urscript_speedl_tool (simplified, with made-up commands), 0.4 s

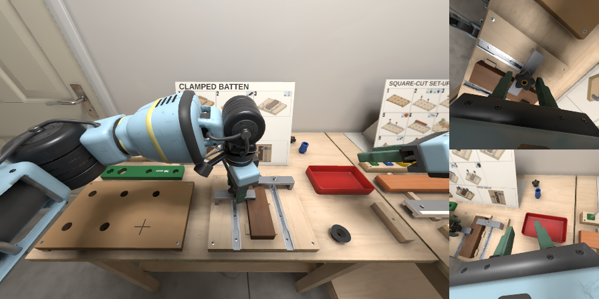R 339 228 255, -27 70 66, 93 0 38, 42. L 29 340 237, -1 100 1, -34 -1 94, 49. Base. Head 0 40. Camera 421, 0 64 77, 100 0 0

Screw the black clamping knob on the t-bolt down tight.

right: speedl(in_tool([0.000, 0.000, 0.000, 0.00, 0.00, 0.00]), a=5)
right: rq_move(157)
left: speedl(in_tool([0.000, 0.000, 0.000, 0.00, 0.00, -0.50]), a=5)
left: rq_move(142)
set_base([0.000, 0.000, 0.000])
set_head([0.00, 0.00])
